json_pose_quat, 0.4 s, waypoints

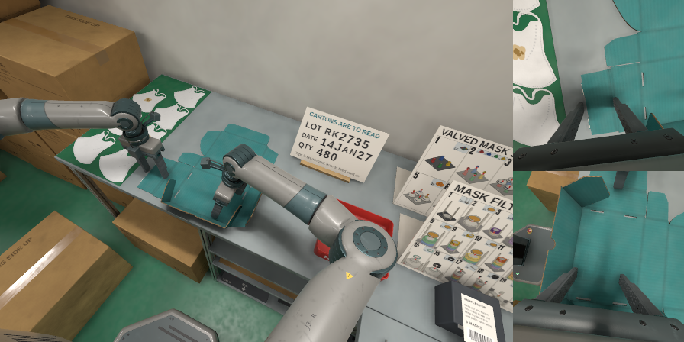R 594 -7 17, -1 24 -97, 100 5 0, 99. L 597 269 15, 0 -7 -100, 4 -100 7, 70. Base. Camera 245 -236 750, 57 19 -80, 41 -91 7
{"right": {"position": [0.594, -0.007, 0.017], "rotation": [0.089, -0.683, -0.720, -0.084], "gripper": 0.099}, "left": {"position": [0.597, 0.269, 0.015], "rotation": [0.033, 0.999, 0.022, 0.001], "gripper": 0.070}, "base": [0.000, 0.000, 0.000]}

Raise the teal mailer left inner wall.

{"right": {"position": [0.595, -0.007, 0.004], "rotation": [0.088, -0.683, -0.720, -0.084], "gripper": 0.100}, "left": {"position": [0.598, 0.257, 0.016]}}
